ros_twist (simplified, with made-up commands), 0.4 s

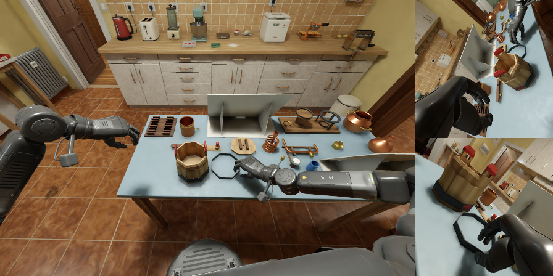R 399 -211 41, 31 21 -93, 77 52 37, 21, tips 15 29 125, 24 65 126, 6 65 126, -10 40 66, -22 39 59. L 448 210 263, 26 -1 -96, -39 92 -11, 19, tips 15 -30 124, 23 -64 125, 6 -64 125, -10 -40 67, -22 -39 60. Base. Head -8 48. Camera 69 -12 671, 66 -10 -74, -14 -99 0

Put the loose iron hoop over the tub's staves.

right_twist: {linear: {x: 0.010, y: 0.017, z: -0.016}, angular: {x: 0.00, y: 0.00, z: 0.01}}
right_gripper: {position: 0.020}
right_thumb: {thumb_x: 0.000, thumb_y: 0.004, thumb_z: 0.000}
right_index: {index_x: 0.000, index_y: -0.007, index_z: 0.000}
right_middle: {middle_x: 0.000, middle_y: -0.004, middle_z: 0.000}
right_ring: {ring_x: 0.000, ring_y: 0.000, ring_z: 0.000}
right_little: {little_x: 0.000, little_y: 0.000, little_z: 0.000}
left_twist: {linear: {x: 0.000, y: 0.000, z: 0.000}, angular: {x: 0.00, y: 0.00, z: 0.00}}
left_gripper: {position: 0.019}
left_thumb: {thumb_x: 0.000, thumb_y: 0.000, thumb_z: 0.000}
left_index: {index_x: 0.000, index_y: 0.000, index_z: 0.000}
left_middle: {middle_x: 0.000, middle_y: 0.000, middle_z: 0.000}
left_ring: {ring_x: 0.000, ring_y: 0.000, ring_z: 0.000}
left_little: {little_x: 0.000, little_y: 0.000, little_z: 0.000}
cmd_vel: {linear: {x: 0.000, y: 0.000}, angular: {z: 0.000}}
head: {pan: 0.00, tilt: 0.00}
